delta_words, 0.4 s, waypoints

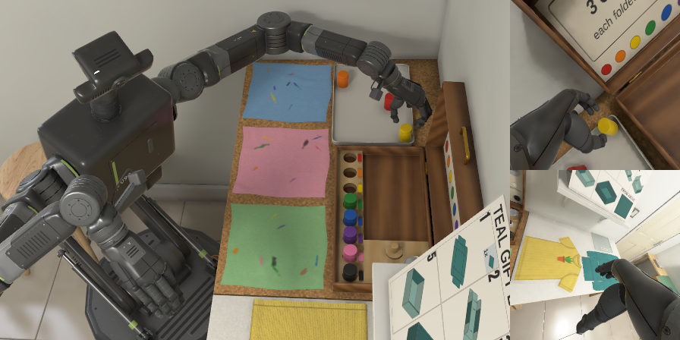R -272 1072 628, 0 100 0, 77 0 -64, 96, tips 15 -12 123, 21 106 124, 4 106 125, -13 107 122, -28 104 102. L 309 1356 1277, 0 100 0, -97 0 23, 46, tips 15 -17 124, 24 -78 125, 7 -77 126, -10 -40 66, -21 -39 60. Base. Camera 1433, -6 77 64, 100 8 0

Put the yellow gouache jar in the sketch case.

R right 0 tipaway 0 L left 1 down 33 ccw 1 open 1t500500500i500500500m500499500r500500500l500500500 B500500500
